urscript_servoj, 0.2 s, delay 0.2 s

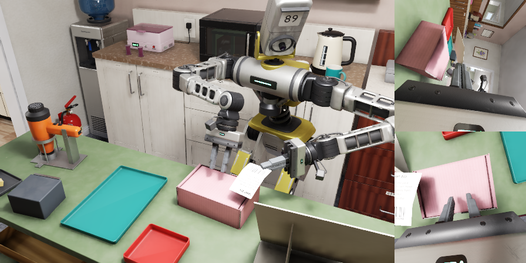R joints 97 -1 -88 75 -106 83 66, 518 93 118, 41 8 -91, 20 -98 0, 28. L joints 88 88 -104 130 -37 -10 28, 473 233 154, 83 -54 -12, 10 -7 99, 1. Torso joints 315. Base. Camera 1250 639 770, -66 -57 -50, -65 76 -2
servoj([1.7017, -0.0115, -1.5444, 1.3174, -1.8467, 1.4435, 1.1459]) # right
rq_move(190) # right
servoj([1.5391, 1.5419, -1.8110, 2.2605, -0.6411, -0.1832, 0.4935]) # left
rq_move(254) # left
set_torso([0.315])
set_base([0.000, 0.000, 0.0000])

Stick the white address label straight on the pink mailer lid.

servoj([1.7124, -0.1535, -1.5246, 0.9321, -1.8158, 1.4023, 0.9126]) # right
servoj([1.5374, 1.4746, -1.8361, 2.2952, -0.5115, -0.3121, 0.3705]) # left
rq_move(243) # left
set_base([0.000, 0.000, -0.0002])
